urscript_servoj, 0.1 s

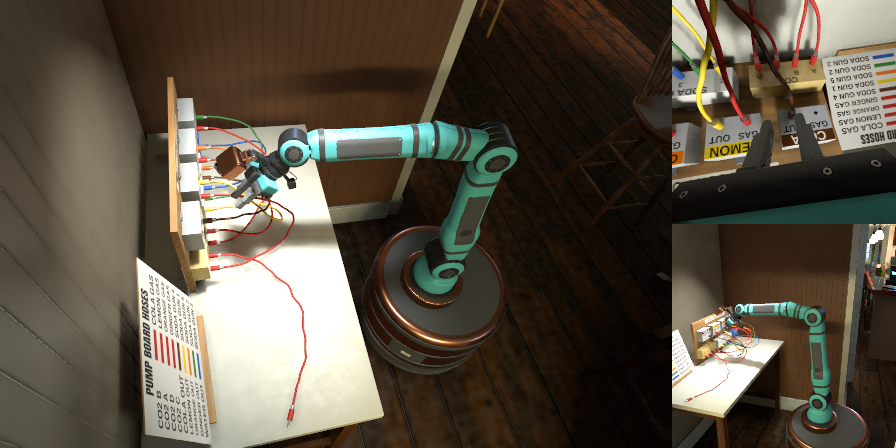R joints 13 2 95 21 41 -30, 818 -125 257, 71 7 -70, -11 99 0, 28. Camera 908 648 1229, -28 -52 -81, -94 31 12
servoj([0.2315, 0.0291, 1.6536, 0.3632, 0.7231, -0.5231])
rq_move(190)

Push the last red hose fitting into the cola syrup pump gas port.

servoj([0.1534, 0.0233, 1.6880, 0.3939, 0.7461, -0.5910])
